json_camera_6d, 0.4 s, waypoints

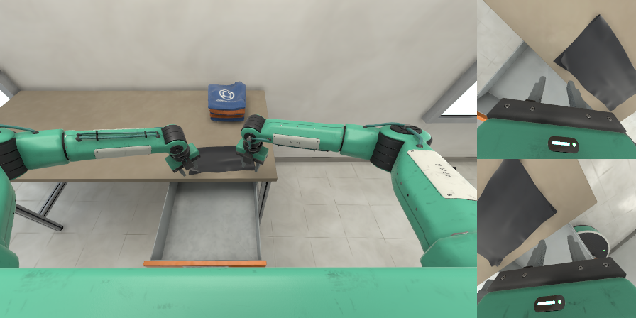R 48 30 778, -1 60 80, 90 36 -26, 45. L -198 42 774, 1 49 87, 80 -53 29, 45. Base. Head 0 52. Camera 1518, 0 -61 -79
{"right": {"position": [0.048, 0.030, 0.778], "rotation": [0.443, -0.714, 0.542, 0.896, 0.359, -0.260], "gripper": 0.045}, "left": {"position": [-0.198, 0.042, 0.774], "rotation": [-0.601, -0.693, 0.398, 0.799, -0.529, 0.286], "gripper": 0.045}, "base": [0.000, 0.000, 0.000], "head": [-0.001, 0.907]}

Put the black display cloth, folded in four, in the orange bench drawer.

{"right": {"position": [0.002, 0.019, 0.796], "rotation": [0.167, -0.799, 0.577, 0.986, 0.143, -0.088], "gripper": 0.045}, "left": {"position": [-0.161, -0.063, 0.860], "rotation": [-0.194, -0.759, 0.621, 0.981, -0.154, 0.118], "gripper": 0.045}, "base": [0.000, 0.000, 0.000], "head": [-0.001, 0.907]}
